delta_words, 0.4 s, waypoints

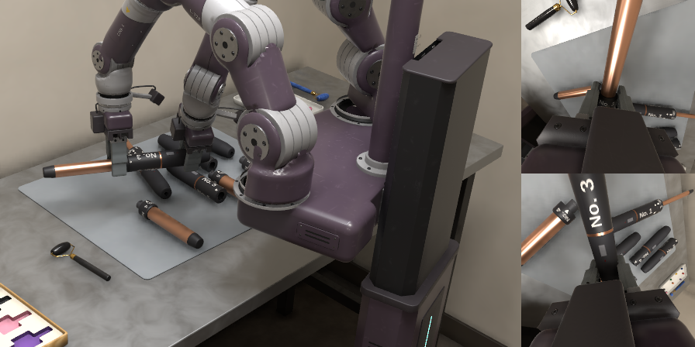R -85 851 1566, -13 92 38, -32 -40 86, 34. L -224 851 1514, 4 99 -10, -35 11 93, 34. Base. Camera 1814, 4 49 87, 100 -7 0

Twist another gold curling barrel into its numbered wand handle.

R right 1 tipnear 10 tipright 4 close 34 L right 2 away 1 tipaway 10 tipleft 4 close 34 B500500500
